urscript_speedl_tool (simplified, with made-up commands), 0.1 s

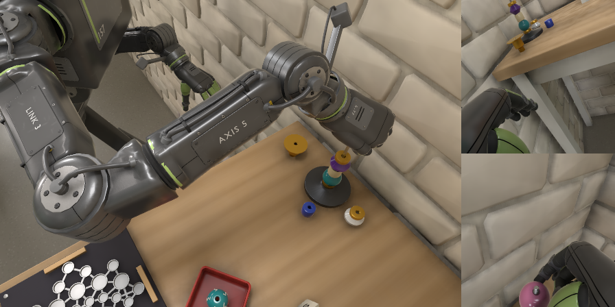R 225 432 351, 23 87 44, 88 0 -48, 20, tips 14 23 124, 15 71 126, 6 45 63, -10 43 56, -22 41 51. L -79 690 618, 13 95 -30, -82 27 50, 96, tips 15 12 123, 21 -106 124, 4 -106 125, -13 -107 122, -28 -104 102. Base. Camera 1553, 1 83 56, 100 -1 0

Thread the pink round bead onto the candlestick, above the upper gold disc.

right: speedl(in_tool([-0.081, -0.005, 0.159, 0.00, 0.00, 0.00]), a=5)
right: rq_move(241)
right: set_thumb([0.000, 0.000, 0.000])
right: set_index([0.000, 0.000, 0.000])
right: set_middle([0.000, 0.000, 0.000])
right: set_ring([0.000, 0.000, 0.000])
right: set_little([0.000, 0.000, 0.000])
left: speedl(in_tool([0.000, 0.000, 0.000, 0.00, 0.00, 0.00]), a=5)
left: rq_move(0)
left: set_thumb([0.000, 0.000, 0.000])
left: set_index([0.000, 0.000, 0.000])
left: set_middle([0.000, 0.000, 0.000])
left: set_ring([0.000, 0.000, 0.000])
left: set_little([0.000, 0.000, 0.000])
set_base([0.000, 0.000, 0.00])
